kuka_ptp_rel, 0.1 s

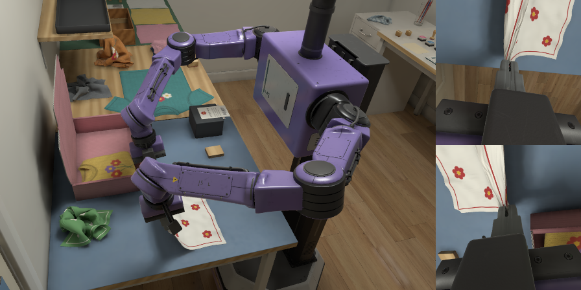R joints 88 13 82 73 -50 -89 -4, 515 33 93, -15 20 -97, 99 -2 -15, 3. L joints 106 50 64 90 -38 -95 -28, 520 248 134, -16 -15 -98, -99 3 16, 1. Torso joints 729. Base. Camera 631 825 896, -28 -71 -64, -95 31 7

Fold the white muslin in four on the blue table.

R: PTP_REL {A1 -0.04, A2 0.66, A3 -0.13, A4 1.62, A5 -1.18, A6 1.24, A7 0.39}
R: GRIP(4.3)
L: PTP_REL {A1 0.19, A2 1.44, A3 0.03, A4 2.16, A5 -1.69, A6 1.53, A7 0.06}
L: GRIP(4.3)
